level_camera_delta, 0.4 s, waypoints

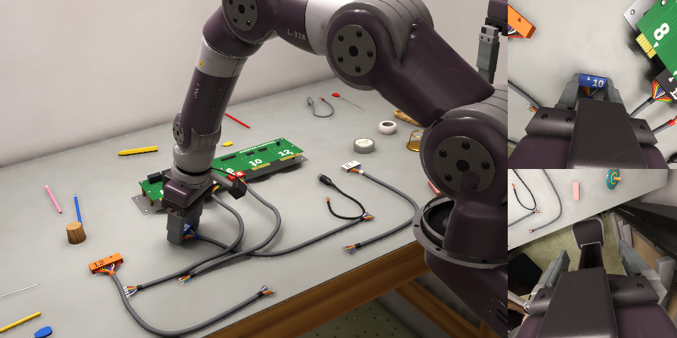R 403 313 850, 0 100 0, 95 0 32, 94. L -171 570 829, -24 96 13, 46 -1 89, 47. Base. Camera 585, -3 48 88, 100 7 0

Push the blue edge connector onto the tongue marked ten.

R500500500 L500478501500502500490 B500500500
